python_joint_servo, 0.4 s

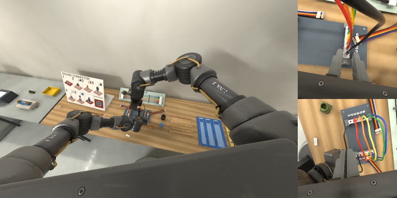R joints 83 -1 -111 80 -56 -6 100, 512 43 202, 8 20 -98, 95 -32 1, 2. L joints 51 9 -113 80 -5 -53 99, 505 -18 50, 59 -26 -76, -41 -91 -1, 20. Torso joints 922. Base. Camera 123 -10 829, 59 -8 -80, -14 -99 0
right.servo_j([1.448, -0.021, -1.945, 1.400, -0.977, -0.106, 1.745])
right.gripper.move(0.002)
left.servo_j([0.897, 0.163, -1.965, 1.401, -0.083, -0.918, 1.722])
left.gripper.move(0.020)
torso.move(0.922)
base.move(0.000, 0.000, 0.000)

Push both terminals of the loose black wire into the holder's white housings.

right.servo_j([1.447, -0.022, -1.946, 1.398, -0.976, -0.107, 1.744])
right.gripper.move(0.000)
left.servo_j([0.911, 0.185, -1.990, 1.474, -0.084, -0.970, 1.743])
torso.move(0.923)
